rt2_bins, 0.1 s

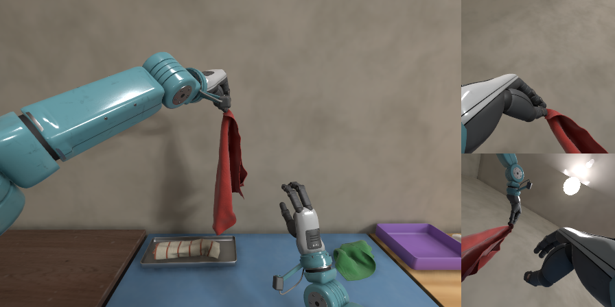R 704 -139 1078, 94 24 26, -25 -7 97, 44, tips 15 17 124, 21 76 125, 4 76 125. L 771 15 1306, 72 -26 -64, -60 22 -77, 0, tips 15 -39 125, 20 -52 126, 4 -47 125. Base. Head 0 14. Camera 199 0 1323, 97 0 -25, 0 -100 0

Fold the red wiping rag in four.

0 128 128 128 128 128 128 139 128 128 128 128 128 128 128 128 128 128 128 128 128 128 128 255 128 128 128 128 128 128 128 128 128 128 128 128 128 128
